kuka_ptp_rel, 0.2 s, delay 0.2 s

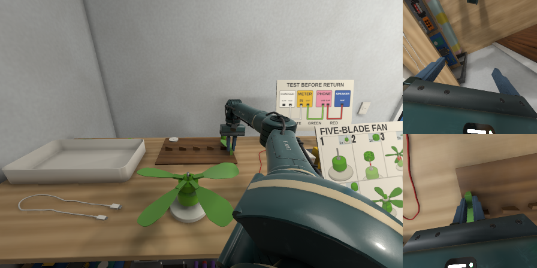R joints 98 77 -99 38 -85 95 -169, 348 -715 43, -4 8 -100, 77 64 2, 14. L joints 138 29 -119 76 -50 98 -141, 485 191 287, 0 0 -100, 0 100 0, 110. Torso joints 265. Base. Head -55 24. Camera 82 -76 427, 52 -75 -41, -82 -57 0

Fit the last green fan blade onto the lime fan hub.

R: PTP_REL {A1 5.84, A2 3.64, A3 2.62, A4 11.63, A5 -3.91, A6 6.04, A7 7.40}
R: GRIP(0.0)
L: PTP_REL {A1 -0.03, A2 -0.02, A3 0.00, A4 -0.05, A5 0.00, A6 0.01, A7 -0.03}
